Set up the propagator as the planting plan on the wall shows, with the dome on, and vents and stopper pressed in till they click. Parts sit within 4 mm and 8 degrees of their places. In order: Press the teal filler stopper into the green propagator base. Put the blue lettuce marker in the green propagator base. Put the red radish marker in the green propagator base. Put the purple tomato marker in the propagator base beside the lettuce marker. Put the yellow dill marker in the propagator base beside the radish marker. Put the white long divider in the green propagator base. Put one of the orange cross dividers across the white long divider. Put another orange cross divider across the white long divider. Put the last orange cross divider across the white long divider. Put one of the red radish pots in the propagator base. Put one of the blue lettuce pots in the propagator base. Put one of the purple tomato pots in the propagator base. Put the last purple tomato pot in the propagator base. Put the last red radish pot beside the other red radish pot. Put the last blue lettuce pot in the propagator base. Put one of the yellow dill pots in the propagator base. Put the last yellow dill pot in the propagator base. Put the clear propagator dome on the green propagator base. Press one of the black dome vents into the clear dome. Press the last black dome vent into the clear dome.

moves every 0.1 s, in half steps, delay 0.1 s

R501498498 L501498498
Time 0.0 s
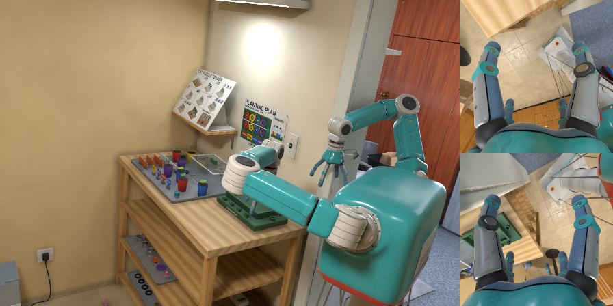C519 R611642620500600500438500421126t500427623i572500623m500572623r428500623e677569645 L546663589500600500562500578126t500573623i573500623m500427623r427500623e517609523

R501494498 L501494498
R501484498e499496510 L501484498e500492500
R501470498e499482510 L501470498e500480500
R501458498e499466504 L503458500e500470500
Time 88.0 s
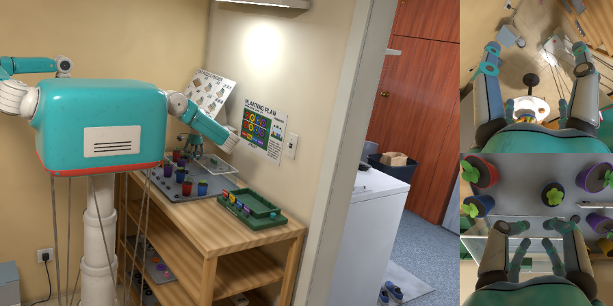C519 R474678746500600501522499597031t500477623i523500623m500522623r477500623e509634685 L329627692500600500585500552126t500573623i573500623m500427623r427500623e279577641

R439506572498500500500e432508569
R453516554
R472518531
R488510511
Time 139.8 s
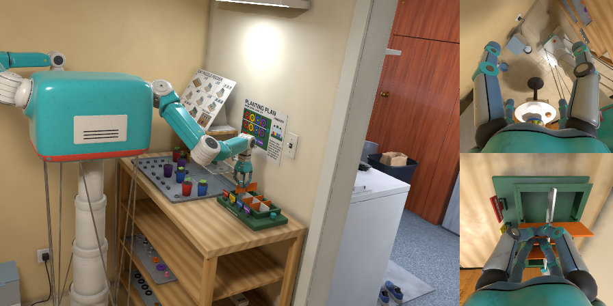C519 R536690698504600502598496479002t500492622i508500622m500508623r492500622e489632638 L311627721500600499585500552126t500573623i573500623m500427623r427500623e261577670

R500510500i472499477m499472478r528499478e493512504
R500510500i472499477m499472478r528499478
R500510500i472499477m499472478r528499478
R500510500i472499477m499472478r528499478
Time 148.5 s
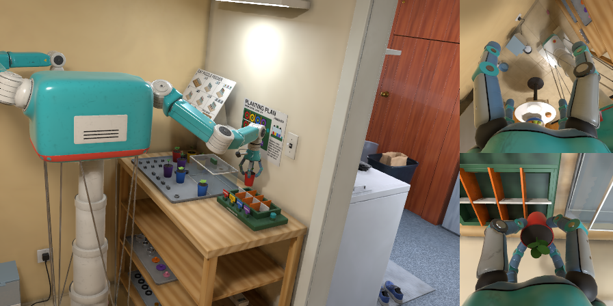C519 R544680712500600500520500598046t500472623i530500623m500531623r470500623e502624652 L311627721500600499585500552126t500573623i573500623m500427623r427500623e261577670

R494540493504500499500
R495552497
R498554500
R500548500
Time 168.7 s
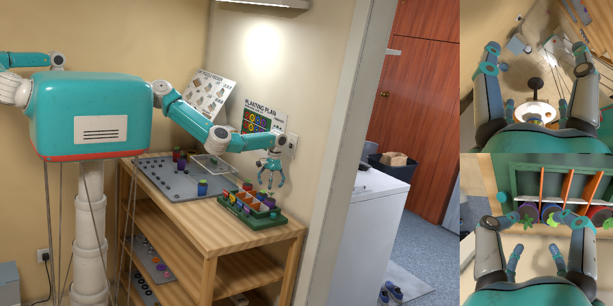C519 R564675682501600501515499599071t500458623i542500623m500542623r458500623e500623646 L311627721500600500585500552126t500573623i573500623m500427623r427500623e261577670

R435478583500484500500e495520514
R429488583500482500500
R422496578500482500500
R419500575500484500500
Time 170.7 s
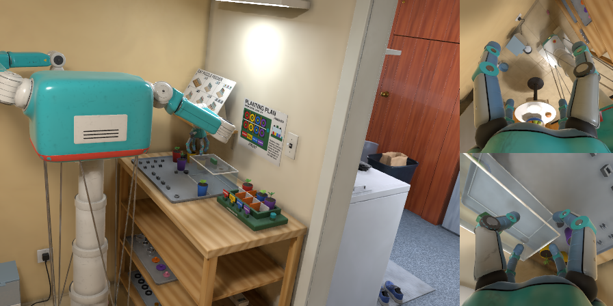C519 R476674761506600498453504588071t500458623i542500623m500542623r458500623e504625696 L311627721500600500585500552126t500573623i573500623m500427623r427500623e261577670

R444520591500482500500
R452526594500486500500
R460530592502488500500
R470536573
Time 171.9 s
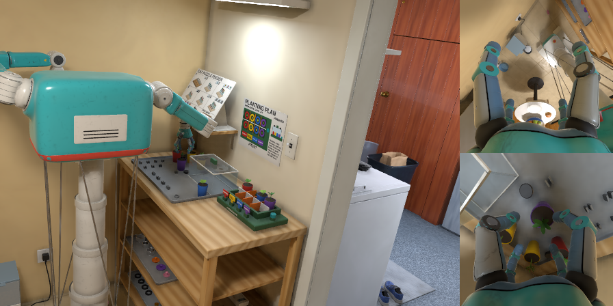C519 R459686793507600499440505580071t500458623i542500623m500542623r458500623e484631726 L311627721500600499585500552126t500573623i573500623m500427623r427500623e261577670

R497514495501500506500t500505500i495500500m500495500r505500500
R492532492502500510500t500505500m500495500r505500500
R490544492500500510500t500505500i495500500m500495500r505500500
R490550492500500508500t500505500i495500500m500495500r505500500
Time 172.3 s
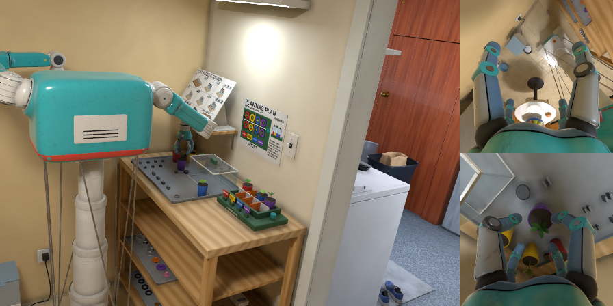C519 R458690792503600500440502580063t500462623i538500623m500538623r462500623e484633725 L311627721500600499585500552126t500573623i573500623m500427623r427500623e261577670

R495544495t500505500i495500500m500495500r505500500
R500534498t500505500i495500500m500494500r505500500
R500518500t500505500i495500500m500494500r505500500
R500504498t500505500i495500500m500494500r505500500
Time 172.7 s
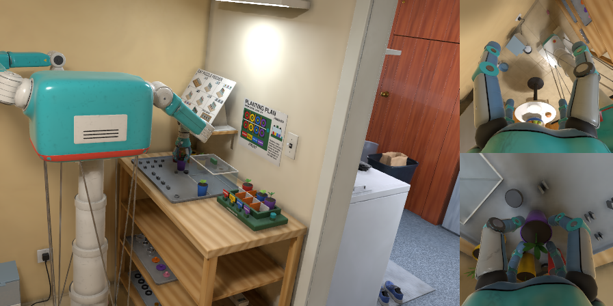C519 R457700791500600500440500580051t500468623i533500623m500533623r467500623e482637723 L311627721500600499585500552126t500573623i573500623m500427623r427500623e261577670

Rt500501500i500500501m500499500r505500500
Rt500504499i496500499m500494498r505500499
R501494498t500507497i490500497m500489496r510500497
R501468498t500511496i485500495m500484495r514500495
R503438495502502500500m500485495
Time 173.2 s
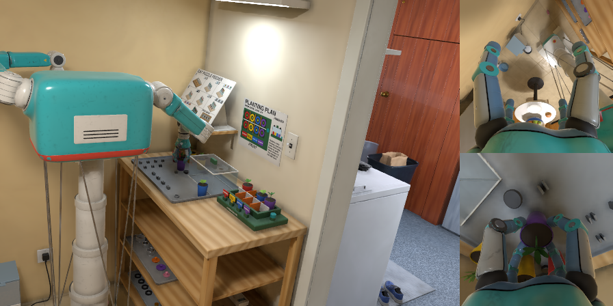C519 R457700791500600500440500580047t500470623i531500623m500530623r470500623e481637723 L311627721500600499585500552126t500573623i573500623m500427623r427500623e261577670

R505412485502508500500
R508398471500512500500
R515398457500516500500
R524408443500516500500
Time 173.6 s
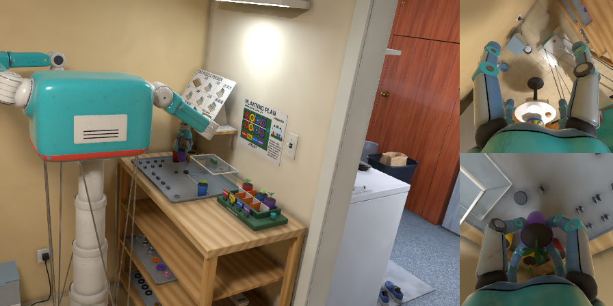C519 R457683788500600501444500583046t500470623i530500623m500530623r470500623e488631721 L311627721500600499585500552126t500573623i573500623m500427623r427500623e261577670

R534422428498516500500e559456447
R544438418498518500500e562450434
R553456411500518500500e561446418
R559472410500516500500e552460406
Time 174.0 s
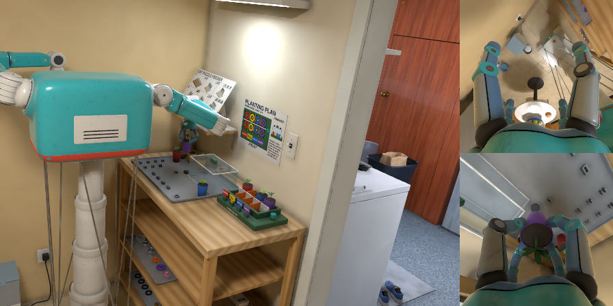C519 R464667773500600500455500589046t500470623i530500623m500530623r470500623e500622710 L311627721500600499585500552126t500573623i573500623m500427623r427500623e261577670

R565484411498516500500
R567492410498518500500
R567498410500518500500
R569504412500516500500
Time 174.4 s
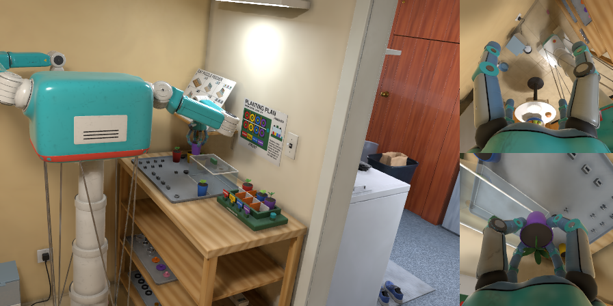C519 R477663754500600500466500594046t500470623i530500623m500530623r470500623e509617688 L311627721500600499585500552126t500573623i573500623m500427623r427500623e261577670

R572506413500516498500e491510391
R570508415500516498500
R570508415498516500500
R572508415498516500500e475494405
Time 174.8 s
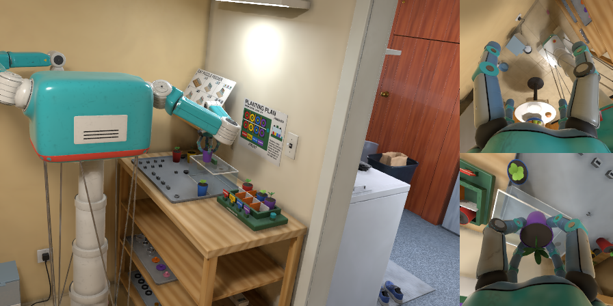C519 R493665735500600501478499598046t500470623i530500623m500530623r470500623e508618663 L311627721500600499585500552126t500573623i573500623m500427623r427500623e261577670

R575508417500518498500e463516414
R575510418500518498500e459520423
R573510419500516500500e460514435
R576508420500516500500e457524449
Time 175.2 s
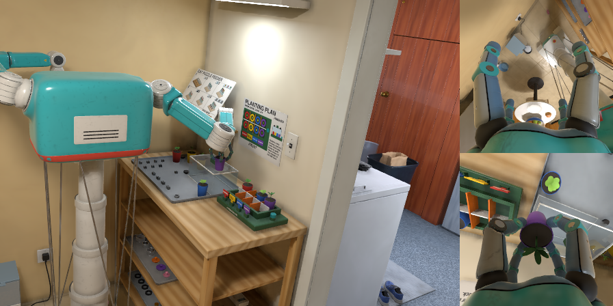C519 R509667717500600500491500600046t500470623i530500623m500530623r470500623e501619644 L311627721500600499585500552126t500573623i573500623m500427623r427500623e261577670

R576508420498516499500e463518457
R576508420498516499500e470514468
R578508420500516498500e474514475
R576510420500518500500e479508480
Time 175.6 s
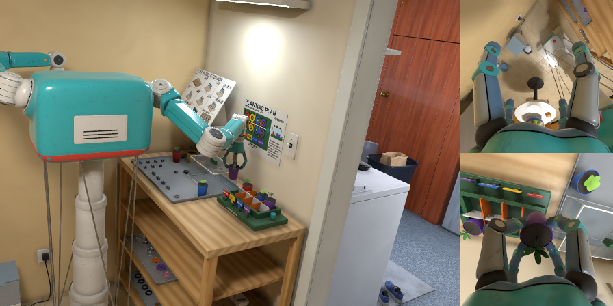C519 R526670700500600500503500600046t500470623i530500623m500530623r470500623e493623634 L311627721500600499585500552126t500573623i573500623m500427623r427500623e261577670

R576510420500518500500e486512491
R576512420500516500500e493508497
R572516421498514500500e501496498
R570518424498512499500e506498507
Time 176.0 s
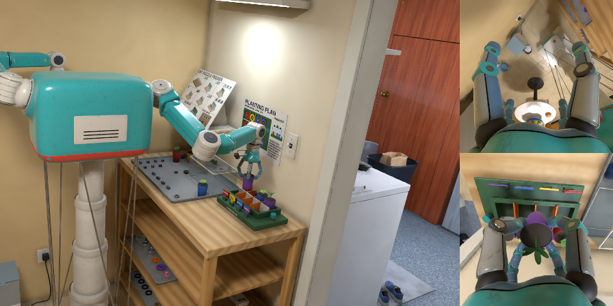C519 R542673682499600501516499599046t500470623i530500623m500530623r470500623e490625632 L311627721500600499585500552126t500573623i573500623m500427623r427500623e261577670

R558526439e504514516
R540530460e504514516
R520518481
hold
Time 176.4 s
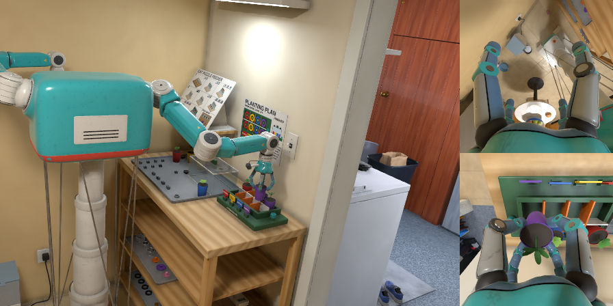C519 R554678670499600500521500598046t500470623i530500623m500530623r470500623e491626634 L311627721500600500585500552126t500573623i573500623m500427623r427500623e261577670

R500498500
hold
R500502498m501486495
R499518496
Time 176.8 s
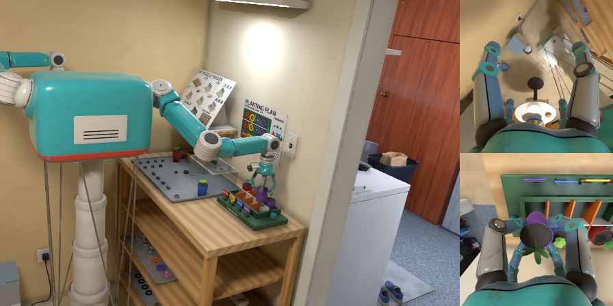C519 R556679669500600500521500598046t500470623i530500623m500530623r470500623e491626634 L311627721500600500585500552126t500573623i573500623m500427623r427500623e261577670

R497538495m501486495
R497552495m501486496
R500554500m501486496
R500548500m501486496
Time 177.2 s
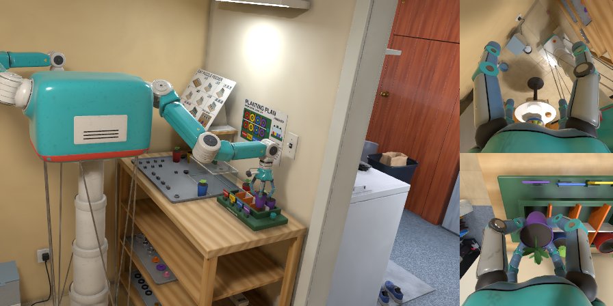C519 R555687668500600500521500598046t500470623i530500623m500530623r470500623e490629635 L311627721500600500585500552126t500573623i573500623m500427623r427500623e261577670

R500538500t500509497i486500495m501486495
R500520500m501486495
R500504500m501486495
Rm501486496
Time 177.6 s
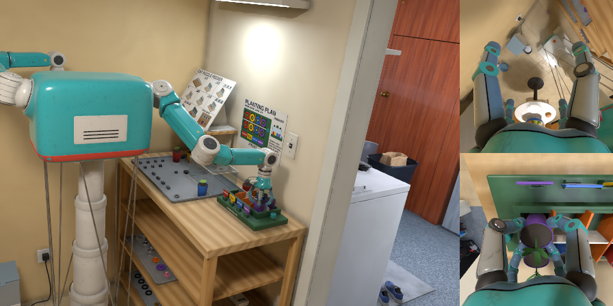C519 R556695668500600500521500598046t500470623i530500623m500530623r470500623e489632638 L311627721500600499585500552126t500573623i573500623m500427623r427500623e261577670

Rm501486496
R500500500t500507498i490500497m501490497r510500497
Rt500502499i497500499m500496499r503500499
R500502500t500499500i501500500m500501500r499500500
Rt500498500i502500500m500502500r498500500
R500500500t500497500i503500500m500503500r497500500
R500498500t500496500i504500500m500504500r496500500
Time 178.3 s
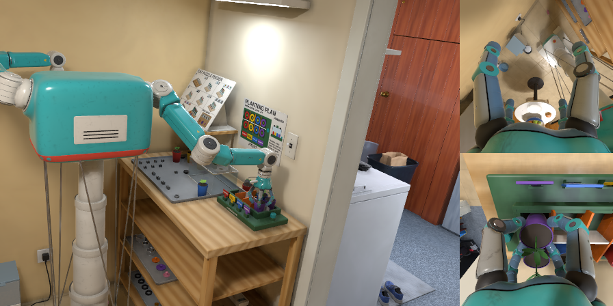C519 R556696668500600500521500598049t500469623i531500623m500532623r468500623e489632638 L311627721500600500585500552126t500573623i573500623m500427623r427500623e261577670

R500492500t500490500i510500500m500510500r490500500
R500468500
R499442502
R495418514
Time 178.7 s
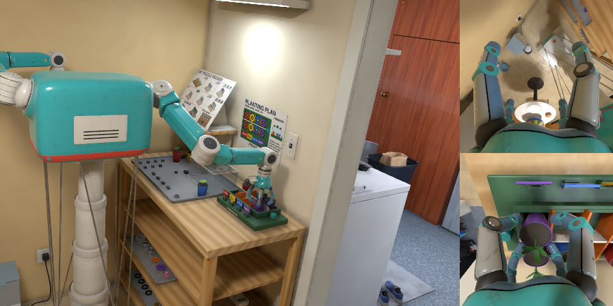C519 R555693668500600500521500598065t500460623i539500623m500539623r461500623e489631637 L311627721500600499585500552126t500573623i573500623m500427623r427500623e261577670

R488406528502498500500
R480410548501496498500
R472422566501494498500e510492506
R462442581502494500500
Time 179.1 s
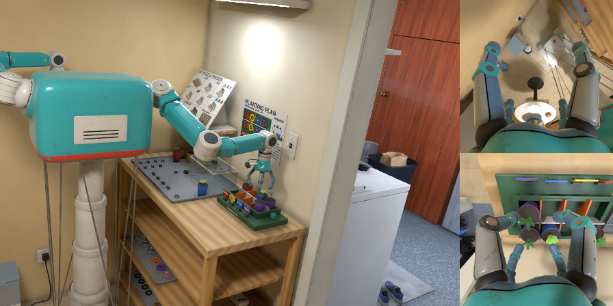C519 R553675674501600501520499598070t500458623i542500623m500542623r458500623e491625634 L311627721500600500585500552126t500573623i573500623m500427623r427500623e261577670

R457460588502494500500
R452476594501494498500
R450488594503496497500
R446500593503496497500
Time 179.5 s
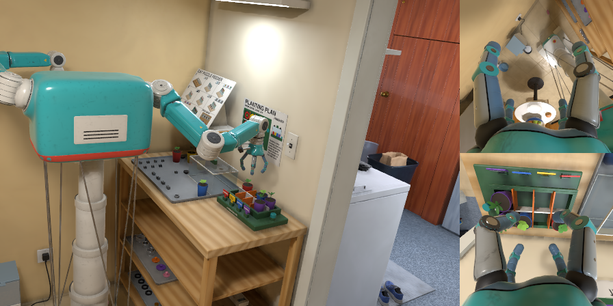C519 R543665693503600502515498599070t500458623i542500623m500542623r458500623e494627639 L311627721500600500585500552126t500573623i573500623m500427623r427500623e261577670

R444508591502494500500
R441512590502494500500
R441516588503494497500e507520546
R438518587503494497500e510512543
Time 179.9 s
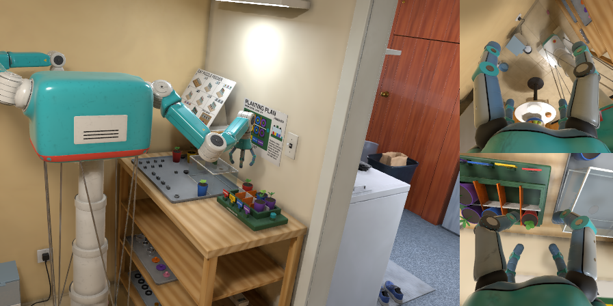C519 R531667713504600503511496599070t500458623i542500623m500542623r458500623e495632648 L311627721500600500585500552126t500573623i573500623m500427623r427500623e261577670

R435520583503494497500e516500543
R431520582504494499500e517500545
R430518578502494500500e510508553
R425514575502494500500e513500556
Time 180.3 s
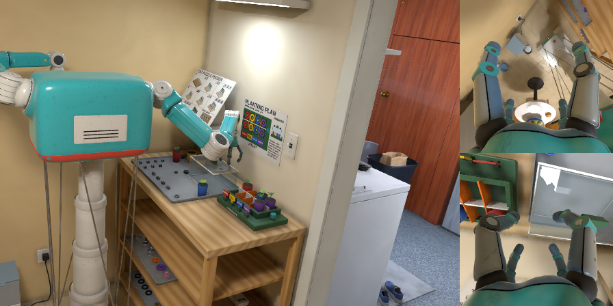C519 R517671731506600505507494600070t500458623i542500623m500542623r458500623e499633658 L311627721500600500585500552126t500573623i573500623m500427623r427500623e261577670

R423510574504494499500e514496558
R418506569504494499500e517490562
R415502565503494497500e508498568
R412496564e499506574
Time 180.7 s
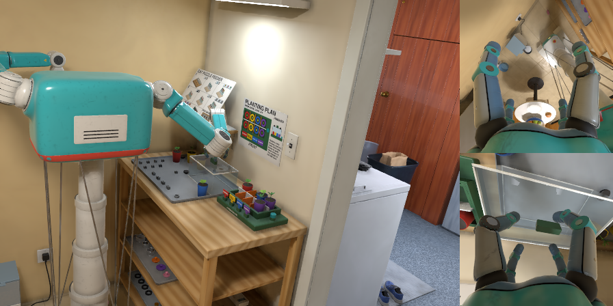C519 R500674747507599507502493600070t500458623i542500623m500542623r458500623e502633671 L311627721500600499585500552126t500573623i573500623m500427623r427500623e261577670

R412492564502496500500e501494582
R414490563502494500500e497490585
R415490565504494499500e493488590
R418492571504494499500e486484596
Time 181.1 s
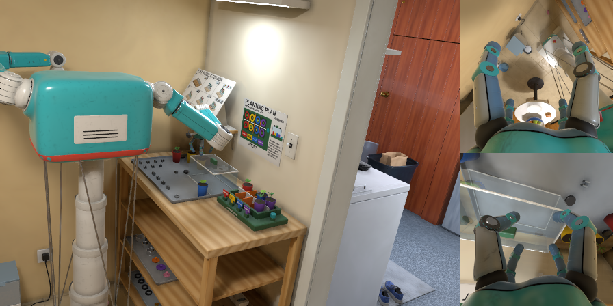C519 R480673762509599509499491600070t500458623i542500623m500542623r458500623e502632689 L311627721500600500585500552126t500573623i573500623m500427623r427500623e261577670

R423496576502494500500
R431500582502494500500
R438504587504494499500
R447510591504494499500
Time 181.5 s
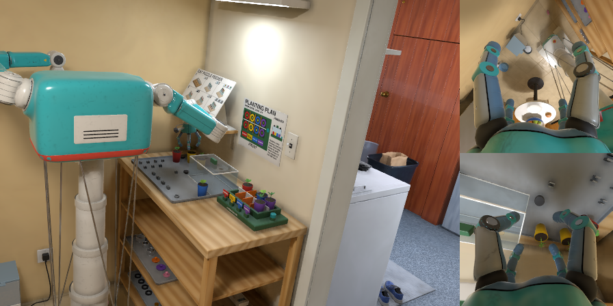C519 R464673778510599511495490599070t500458623i542500623m500542623r458500623e495631710 L311627721500600500585500552126t500573623i573500623m500427623r427500623e261577670

R452516594504492499500
R459520596503492497500
R466522599503494497500
R470528598502496500500
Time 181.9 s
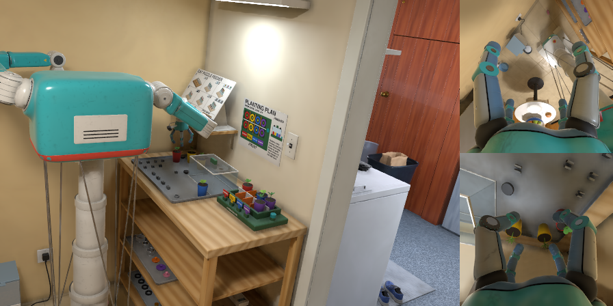C519 R453676799511598513490488599070t500458623i542500623m500542623r458500623e482632728 L311627721500600500585500552126t500573623i573500623m500427623r427500623e261577670

R473532593502496500500
R481534574
R488532552
R496520526
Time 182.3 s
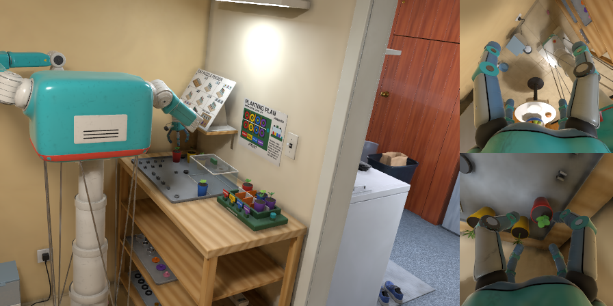C519 R448683819512598514488487598070t500458623i542500623m500542623r458500623e465630742 L311627721500600500585500552126t500573623i573500623m500427623r427500623e261577670

hold
R501498498
hold
R500502498t500504500i496500500m500496500r504500500
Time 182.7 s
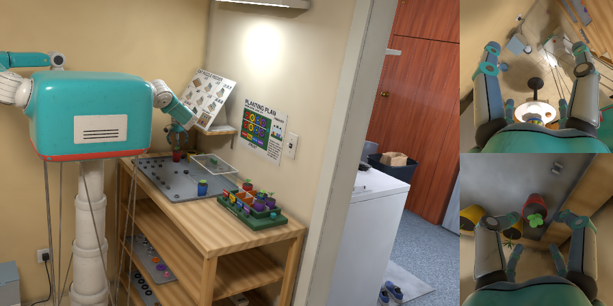C519 R447686822512598515488487598070t500458623i542500623m500542623r458500623e461630745 L311627721500600499585500552126t500573623i573500623m500427623r427500623e261577670

R501518496t500505500i495500500m500495500r505500500
R500534492t500505500m500495500r505500500
R502546489t500505500i495500500m500495500r505500500
R500550492t500505500i495500500m500495500r505500500
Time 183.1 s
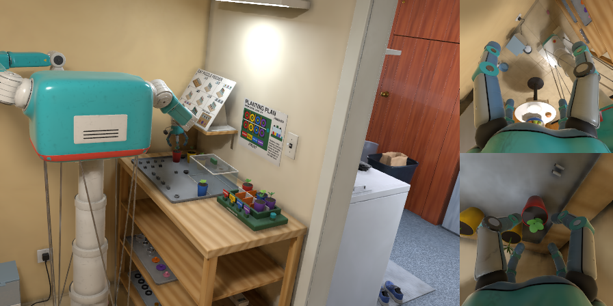C519 R447690822511598515488487598062t500462623i538500623m500538623r462500623e460631744 L311627721500600499585500552126t500573623i573500623m500427623r427500623e261577670

R501546494t500505500i495500500m500495500r505500500
R500534498t500505500i495500500m500495500r505500500
R500518498t500505500i495500500m500495500r505500500
Rt500505500i496500500m500495500r505500500
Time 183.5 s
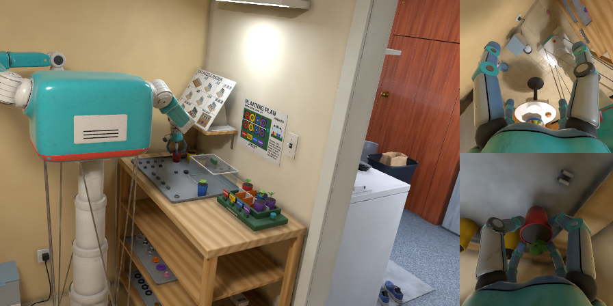C519 R447700821511598515488487598051t500468623i533500623m500533623r467500623e457634743 L311627721500600499585500552126t500573623i573500623m500427623r427500623e261577670

Rt500501500i496500500m500499500r502500500
Rt500502499i498500499m500497499r503500499
Rt500505498i493500498m500492497r508500497
Rt500509497i488500496m500486496r513500496
Rt500510497i487500496m500485496r514500496
Rm500486496r514500496
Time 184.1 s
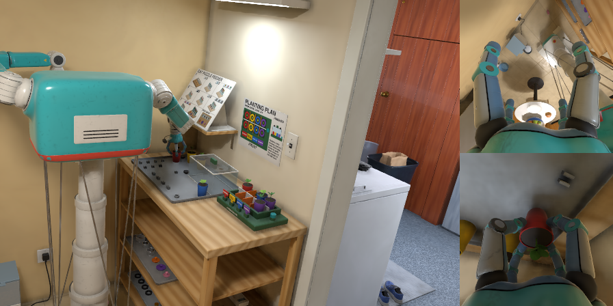C519 R447701821512598515488487598046t500471623i529500623m500530623r470500623e456634743 L311627721500600499585500552126t500573623i573500623m500427623r427500623e261577670

R502494500
hold
R501496498
hold
R503482495
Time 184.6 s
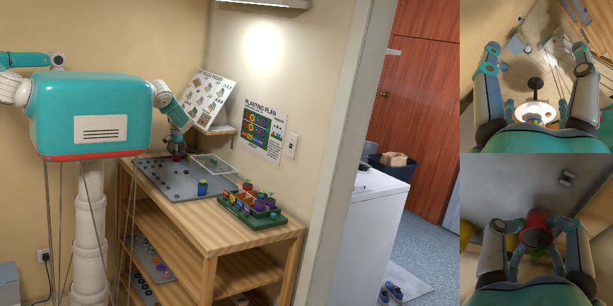C519 R447701821511598515488487598045t500471623i529500623m500530623r470500623e456634743 L311627721500600499585500552126t500573623i573500623m500427623r427500623e261577670

R504456491
R509436475
R515424451499504502500
R525424430499506502500
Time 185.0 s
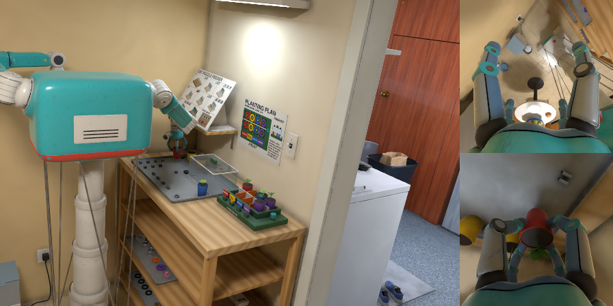C519 R448693819512598515488487598045t500471623i529500623m500530623r470500623e462634741 L311627721500600499585500552126t500573623i573500623m500427623r427500623e261577670

R531430421500508500500
R533438414500508500500
R535446412500508500500
R540452410498508500500
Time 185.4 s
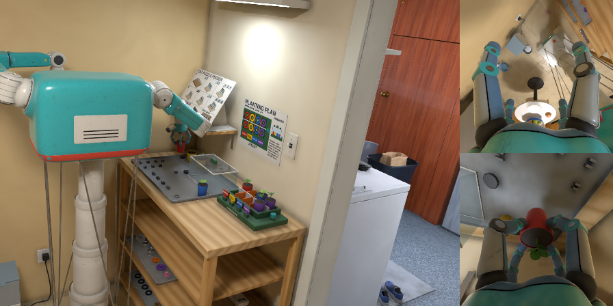C519 R454679802512598514492486599045t500471623i529500623m500530623r470500623e480632730 L311627721500600499585500552126t500573623i573500623m500427623r427500623e261577670

R544458409498508500500
R549464410500508500500
R553468409500508500500
R559472410498508500500e563458417
